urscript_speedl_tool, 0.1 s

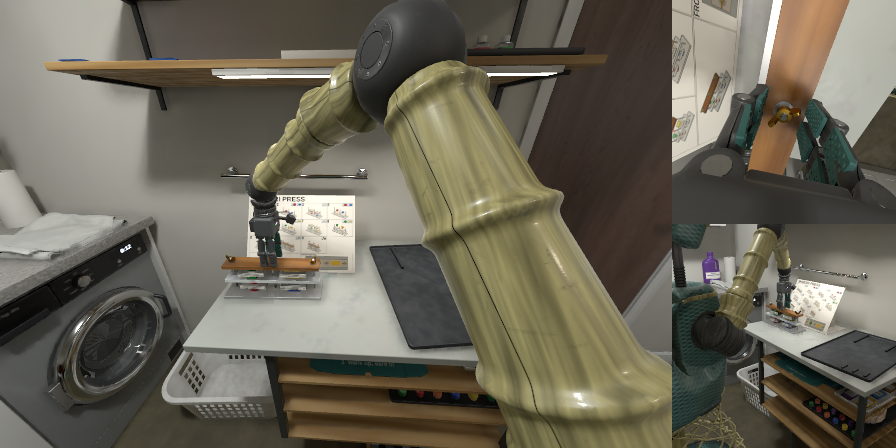R -208 403 611, 0 100 -2, -5 -2 -100, 46. Base. Camera 540, 0 42 91, 100 0 0

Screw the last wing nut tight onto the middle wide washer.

speedl(in_tool([0.002, -0.004, -0.006, -0.01, 0.00, -2.18]), a=5)
rq_move(150)
set_base([0.000, 0.000, 0.00])
